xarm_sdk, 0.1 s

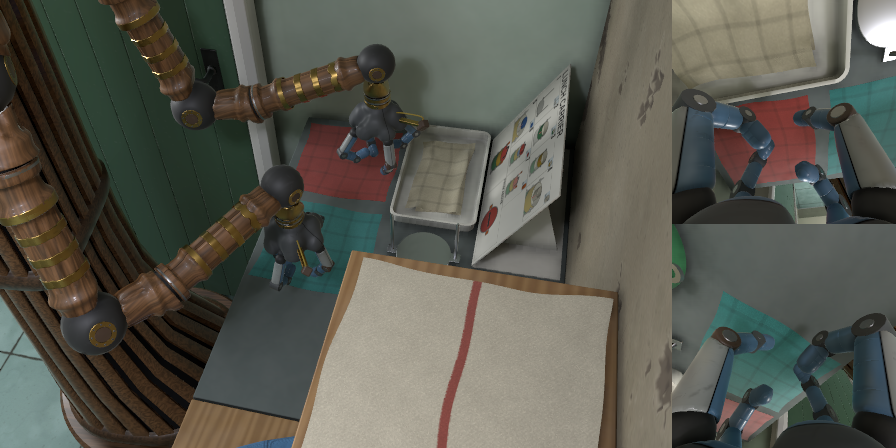R 474 -44 865, 1 10 -99, -94 35 3, 47, tips 0 -32 177, 34 0 132, 0 35 179, -34 0 132. L 618 264 897, 1 0 -100, 46 -89 1, 47, tips 0 32 177, 34 0 132, 0 -35 179, -34 0 132. Base. Camera 760 -1027 2155, -13 65 -75, 99 13 -6
right.set_servo_cartesian([473.9, -44.1, 865.4, 178.5, 5.9, -110.8])
right.set_gripper_position(204)
right.move_thumb(0.0, -31.8, 177.3)
right.move_index(33.9, 0.2, 131.9)
right.move_middle(0.0, 34.7, 179.0)
right.move_ring(-34.2, -0.1, 132.5)
left.set_servo_cartesian([618.2, 264.4, 896.9, 179.6, -0.2, 27.4])
left.set_gripper_position(204)
left.move_thumb(0.0, 31.8, 177.3)
left.move_index(34.3, -0.1, 131.8)
left.move_middle(0.2, -34.6, 178.9)
left.move_ring(-34.2, 0.0, 131.8)
base.move(0.0, 0.0, 0.0)

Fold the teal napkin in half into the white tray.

right.set_servo_cartesian([474.0, -44.1, 864.1, 178.6, 5.9, -110.8])
right.move_thumb(0.0, -32.2, 178.0)
right.move_index(34.0, 0.2, 131.8)
right.move_middle(0.0, 34.0, 178.9)
right.move_ring(-34.3, -0.2, 132.4)
left.set_servo_cartesian([593.2, 237.8, 896.2, 179.1, 0.8, 36.4])
left.set_gripper_position(203)
left.move_thumb(0.0, 31.7, 177.3)
left.move_index(34.4, -0.1, 131.8)
left.move_middle(0.3, -34.5, 178.9)
left.move_ring(-34.6, 0.0, 132.5)
base.move(-0.1, -0.1, 0.0)
